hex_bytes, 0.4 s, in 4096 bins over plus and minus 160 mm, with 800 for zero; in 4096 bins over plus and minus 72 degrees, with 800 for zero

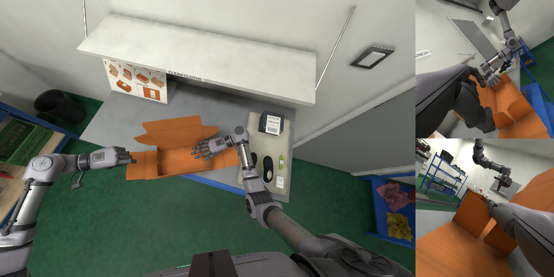R 2 773 197, -47 86 -21, -84 -50 -20, 27, tips 52 105 74, 30 141 100, 5 153 102, -20 145 98, -44 121 87. L -332 599 124, 48 87 16, -85 50 -17, 28, tips 15 -17 109, 23 -75 110, 5 -43 74, -11 -40 66, -27 -37 59. Base. Head -8 69. Camera 788, 0 93 36, 100 0 0

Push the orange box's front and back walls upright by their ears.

7D184A7927FF7D77E8B647ED8027FE8008008008008008008008008007FA8167E9800800800800800800B54800800800800800800800800800800800800800800800800800800800800
